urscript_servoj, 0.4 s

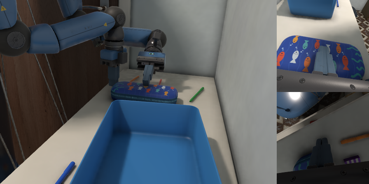R joints -45 6 98 0 -105 69, 352 61 31, 0 0 -100, 40 92 0, 1. L joints -2 10 78 61 -93 85, 471 3 65, -11 -87 -48, -99 13 -1, 0. Torso joints 654. Base. Camera 506 -757 317, -7 93 -36, 99 9 4
servoj([-0.7868, 0.1007, 1.7182, 0.0041, -1.8248, 1.2030]) # right
rq_move(253) # right
servoj([-0.0435, 0.1819, 1.3542, 1.0719, -1.6249, 1.4915]) # left
rq_move(255) # left
set_torso([0.654])
set_base([0.000, 0.000, 0.0000])

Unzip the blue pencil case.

servoj([-0.7693, 0.1478, 1.6553, 0.0024, -1.8016, 1.3202]) # right
rq_move(255) # right
servoj([-0.0517, 0.1854, 1.3270, 1.0418, -1.6124, 1.4884]) # left
set_torso([0.653])
set_base([0.000, 0.000, -0.0002])
